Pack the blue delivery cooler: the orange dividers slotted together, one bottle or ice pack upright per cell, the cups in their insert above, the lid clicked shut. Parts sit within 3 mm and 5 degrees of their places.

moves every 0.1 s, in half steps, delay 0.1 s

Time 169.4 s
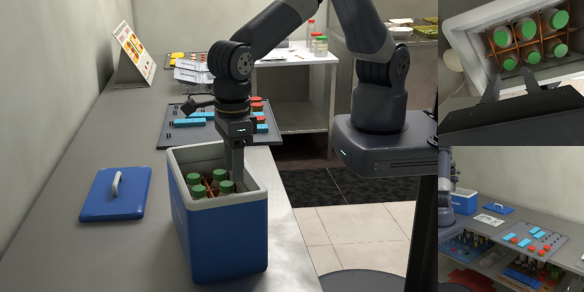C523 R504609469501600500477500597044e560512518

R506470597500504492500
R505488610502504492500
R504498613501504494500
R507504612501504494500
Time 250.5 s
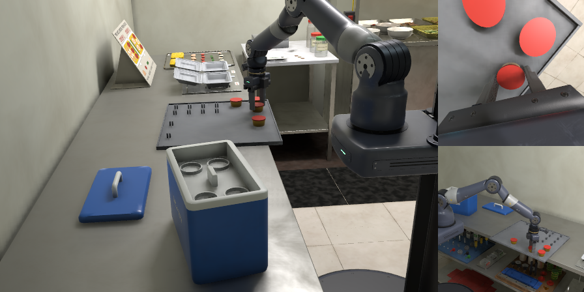C523 R535655694500600501569499572053e567547633

hold
R502500498500500500497
hold
R500486492500498500500
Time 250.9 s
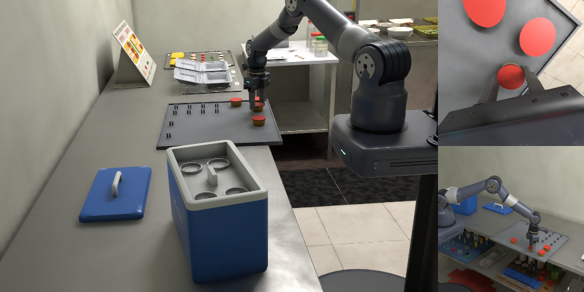C523 R535655694500600501569499572050e567547633

R496464479500494500500
R492448453500490500500
R486448423500488500500
R482454402500486500500
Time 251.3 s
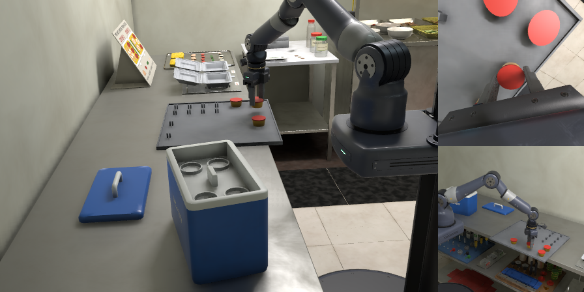C523 R533646685500600501564499577049e566536626

R480460393500486500500
R480464393500486500500
R479468395498486500500
R480468393498486500500
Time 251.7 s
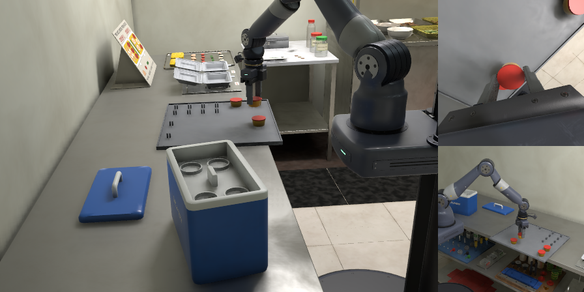C523 R529639662500600501555499583049e565521613

R480470393500488500500
R480470393500488500500
R482470394498488500500
R480470391498488500500
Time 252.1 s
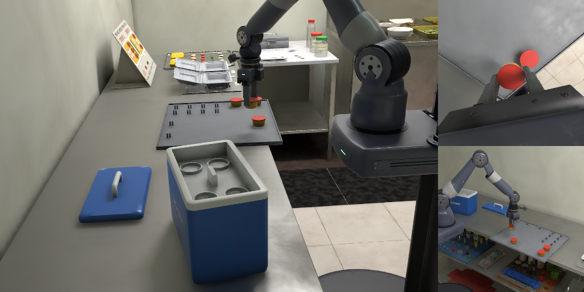C523 R524632639500600501547499588049e564511599

R480472393498490500500
R480474393498490500500
R480474393500488500500
R480472391500488500500
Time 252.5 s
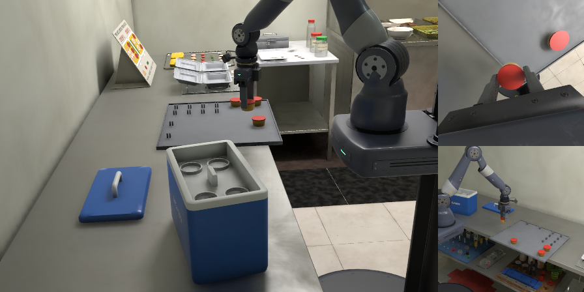C523 R520627616501600501540499592049e565504585

R480472393498488500500
R480474393498490502500
R480476393498490502500
R480474391498488500500
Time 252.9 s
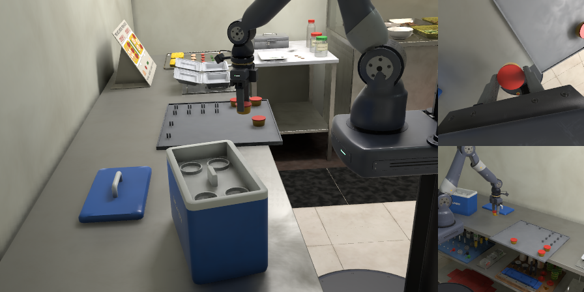C523 R515621593500600501532499595049e568499572

R480474391498488500500
R478476395500490500500
R478476395500490500500
R478476393498490502500
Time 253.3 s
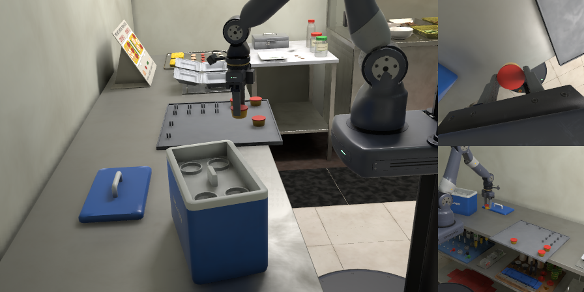C523 R511616570501600501524498597049e569497562

R480476393498488502500
R480476391498488500500
R478476391498490500500
R478478393498490500500
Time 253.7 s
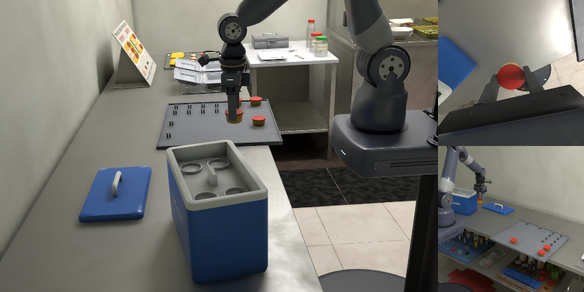C523 R506611547500600501516499599049e570497553

R478478393498488500500
R480478393498488500500
R480478393500488500500
R480480393500488500500
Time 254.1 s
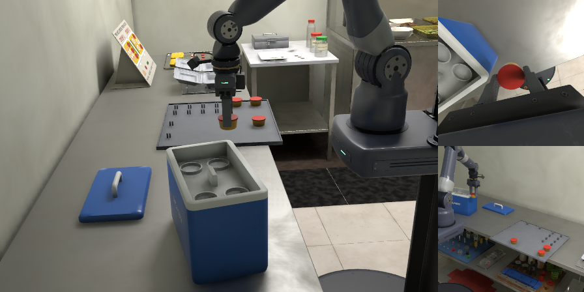C523 R502607524501600501508499600049e567499545

R480480393498488502500
R480482393498488502500
R480484393498488500500
R480484391498488500500
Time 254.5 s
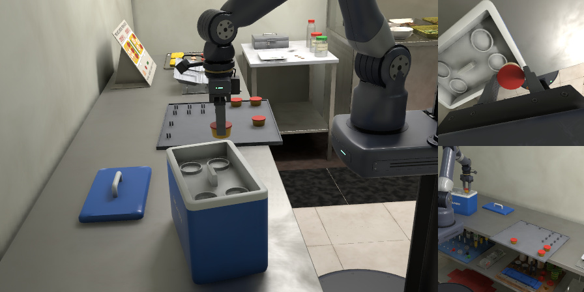C523 R497603500500600501499499600049e562504534

R482486394498488500500
R482490394500486500500
R480492393500486500500
R479498395498486502500
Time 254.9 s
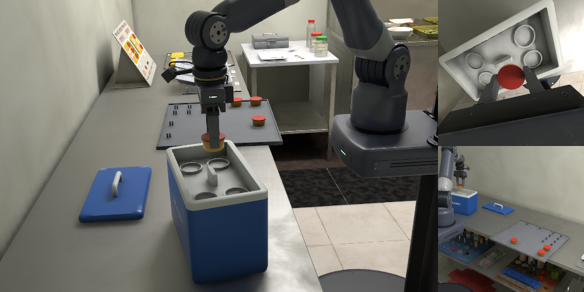C523 R492601476501600501489499599049e556513522

R481508398498486502500
R486518411498486500500
R490530441500486500500
R494528470
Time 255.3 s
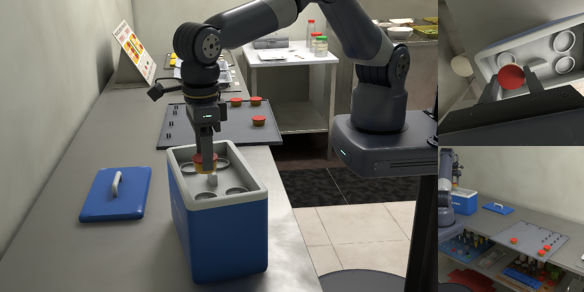C523 R489605458501600501478499598049e551525510

R498514489498496502500
hold
hold
hold
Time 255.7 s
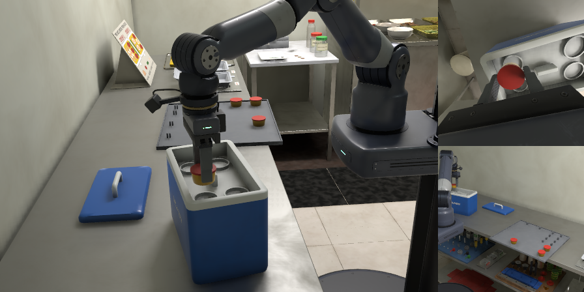C523 R488607456500600500476500597049e550526509

hold
hold
R503496507
hold
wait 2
